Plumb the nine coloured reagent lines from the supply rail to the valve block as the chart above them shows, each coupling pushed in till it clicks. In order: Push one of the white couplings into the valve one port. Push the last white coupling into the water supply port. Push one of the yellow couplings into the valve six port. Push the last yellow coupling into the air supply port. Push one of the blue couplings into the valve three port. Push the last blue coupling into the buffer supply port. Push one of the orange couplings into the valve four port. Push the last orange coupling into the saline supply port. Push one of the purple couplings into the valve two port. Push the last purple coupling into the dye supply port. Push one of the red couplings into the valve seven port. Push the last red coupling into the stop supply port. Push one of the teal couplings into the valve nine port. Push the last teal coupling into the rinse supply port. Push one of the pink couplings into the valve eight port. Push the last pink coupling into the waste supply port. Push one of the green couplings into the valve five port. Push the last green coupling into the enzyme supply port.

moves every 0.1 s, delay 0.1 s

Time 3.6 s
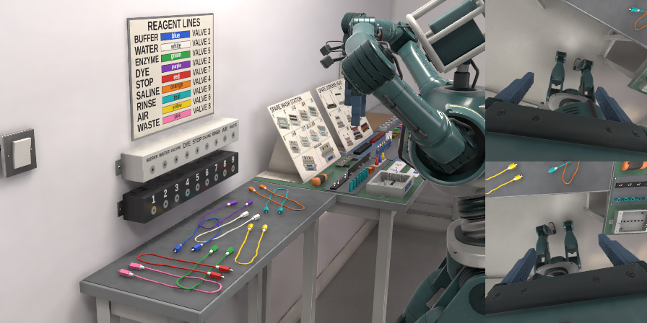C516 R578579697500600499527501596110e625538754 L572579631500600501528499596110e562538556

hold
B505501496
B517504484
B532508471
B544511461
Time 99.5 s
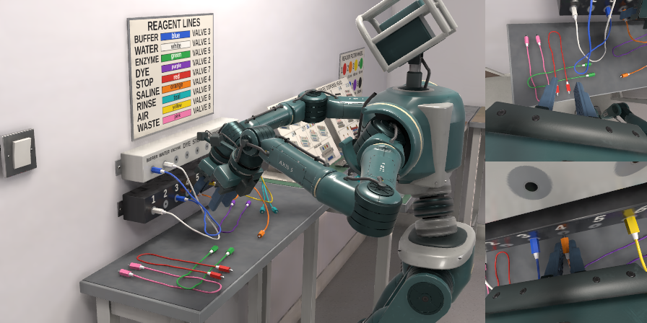C516 R468641669450583525544500590012e552584704 L487623594460582541572500569031e561598520

R491499505
R490500505
R491500505
hold
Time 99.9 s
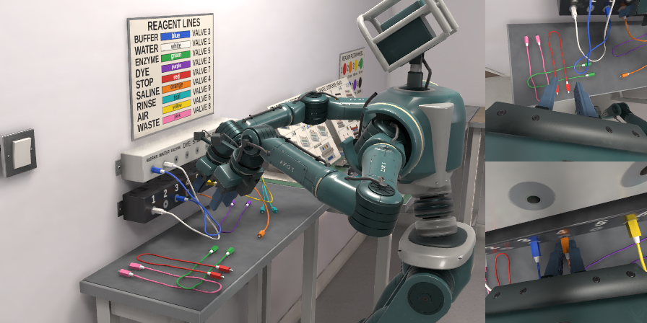C516 R467641670451584524544500590012e551585703 L488623594460582541572500569031e561598520

hold
R490500506
R488500506
R490499505
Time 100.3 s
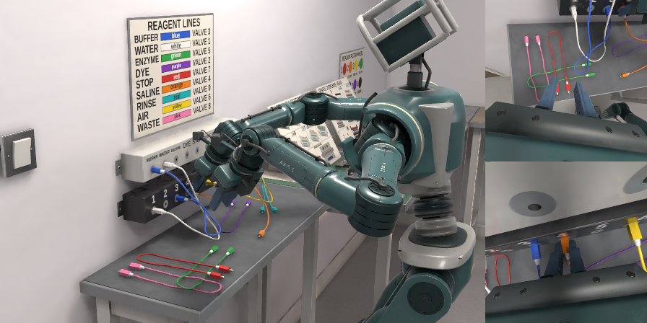C516 R466641670451584524544500590012e551585702 L488623594460582541572500569031e561598520

R489499506
hold
hold
R492500504
R496500503
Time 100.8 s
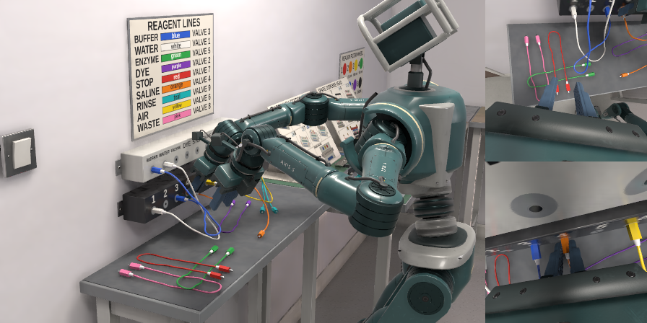C516 R466641670452584524544499590012e551586701 L488623594460582541572500569031e561598520

hold
hold
R496499502
hold
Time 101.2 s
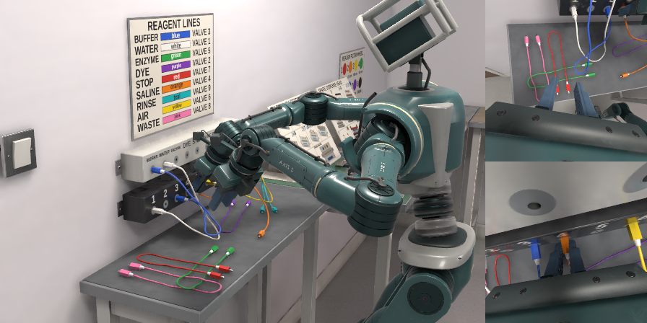C516 R466641670451584524544500590012e551585703 L487623594460582541572500569031e561598520

R497499502
R499499501e501495502
R501499500
R502499500
hold
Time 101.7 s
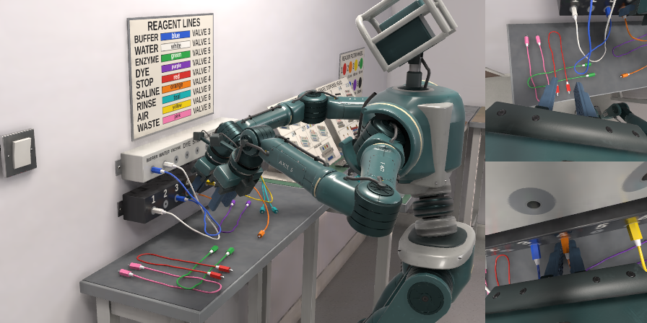C516 R466641670450583525544500590012e551584703 L487623594460582541572500569031e561597520

hold
R501499500500500500500
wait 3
R500500500
hold
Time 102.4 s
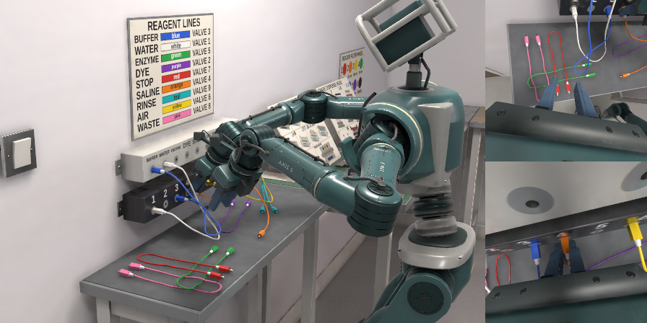C516 R466641670450583524544500590012e551584704 L487623594460582541572500569031e561597520

hold
hold
R500500500500500500518
hold
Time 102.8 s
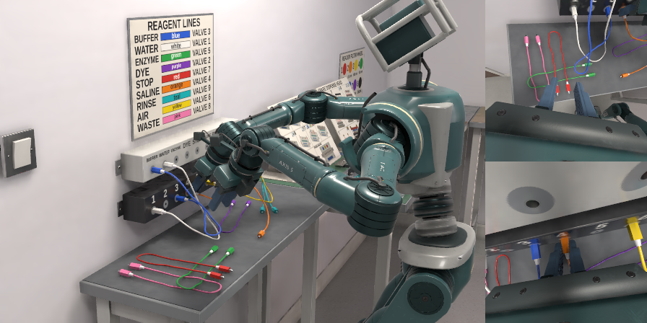C516 R466641670450583524544500590013e551584703 L487623594460582541572500569031e561597520

hold
hold
hold
R502498499
R504495498
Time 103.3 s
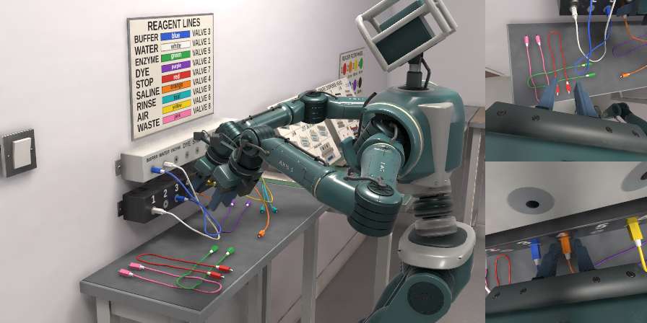C516 R466641670450583524544500590030e551584703 L487623594460582541572500569031e561598520

R506491498
R509486496
R513479494
R517473492
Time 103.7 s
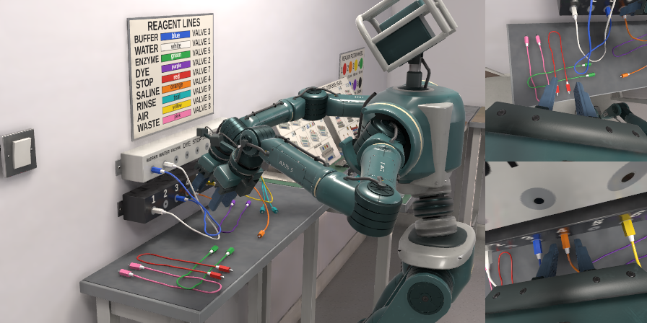C516 R468637669449583524544500590030e552582706 L487623594460582541572500569031e561598520

R521469489
R525467487e503476504
R528472486500498499500e505477507
R529479487500495499500
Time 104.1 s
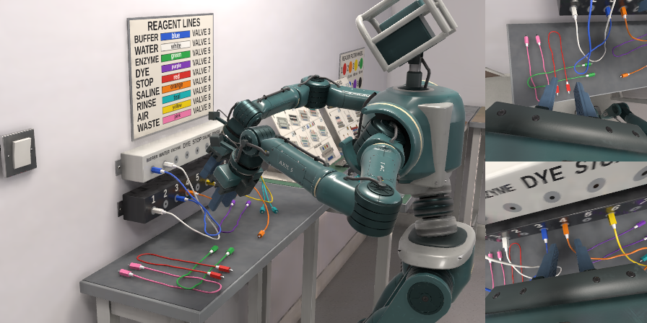C516 R478623664449583524544500590030e553573709 L487623594460582541572500569031e561598520

R527488489500490500500
R524499492500485499500
R520508495500480499500
R517514497500476499500
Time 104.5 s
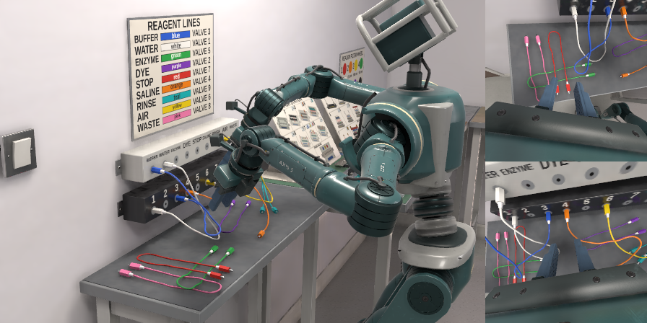C516 R490618659447583517530500595030e556568716 L487623594460582541572500569031e561598520

R515517499500474499500e509508530
R515519499500473499500e510509529
R515518499500473499500
R514518499500473499500
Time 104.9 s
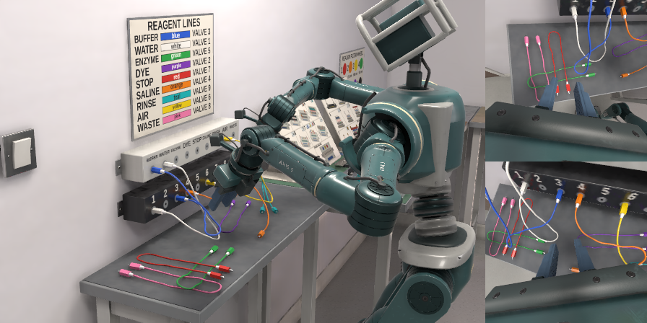C516 R497624659445583495491500600030e559571729 L487623594460582541572500569031e561597520

R514518499500473500500
R515518500500473500500
R515517500500473499500
R514517499500474499500
